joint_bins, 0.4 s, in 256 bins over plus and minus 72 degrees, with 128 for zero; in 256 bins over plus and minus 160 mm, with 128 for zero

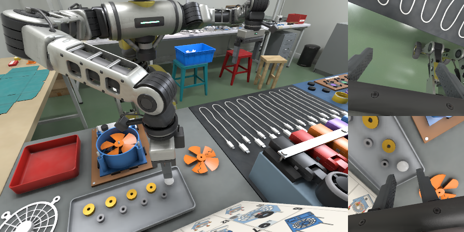R joints 96 26 -110 70 -76 72 -24, 551 -150 871, 2 8 -100, -90 43 1, 36. L joints 124 100 -107 132 -83 106 -146, 266 381 972, 0 0 -100, 0 -100 0, 110. Torso joints 369. Base. Camera 789 -259 1223, -70 38 -60, 47 88 0

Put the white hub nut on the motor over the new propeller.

125 120 123 118 129 129 106 84 128 128 128 128 128 128 128 255 129 128 128 128
